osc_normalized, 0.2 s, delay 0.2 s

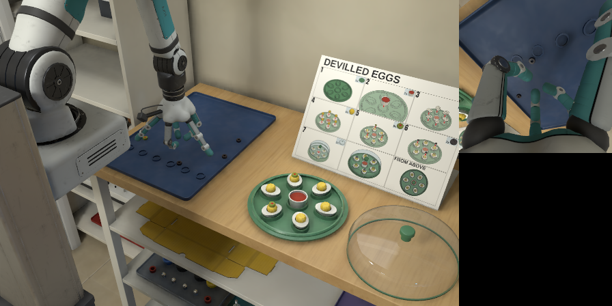R 466 36 71, 0 -1 -100, 98 21 -1, 26, tips 0 -21 133, 113 -36 129, 12 17 132, -12 17 133, -111 -36 131. Base. Camera -402 -757 867, 66 47 -58, 56 -83 -4

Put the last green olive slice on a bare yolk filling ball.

[0.058, 0.305, -0.013, 0.000, 0.005, -0.061, 0.68, 0.000, 0.000, 0.000, 0.000, 0.000, 0.000, 0.000, 0.000, 0.000, 0.000, 0.000, 0.000, 0.000, 0.000, 0.000, 0.000, 0.000, 0.000]
